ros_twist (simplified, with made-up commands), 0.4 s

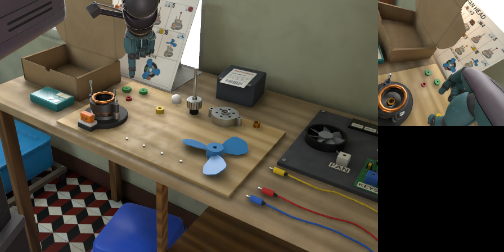R 501 -76 156, 0 7 -100, 96 28 2, 27, tips 15 16 125, 15 73 125, 6 44 74, -10 40 66, -21 39 59. Base. Camera -455 -411 583, 84 16 -51, 20 -98 3

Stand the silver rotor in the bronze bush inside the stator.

twist: {linear: {x: 0.083, y: -0.208, z: 0.015}, angular: {x: 0.20, y: 0.03, z: -0.56}}
gripper: {position: 0.019}
thumb: {thumb_x: 0.000, thumb_y: 0.010, thumb_z: -0.001}
index: {index_x: 0.001, index_y: -0.009, index_z: -0.001}
middle: {middle_x: 0.000, middle_y: 0.000, middle_z: 0.000}
ring: {ring_x: 0.000, ring_y: 0.000, ring_z: 0.000}
little: {little_x: 0.000, little_y: 0.000, little_z: 0.000}
cmd_vel: {linear: {x: 0.000, y: 0.000}, angular: {z: 0.000}}
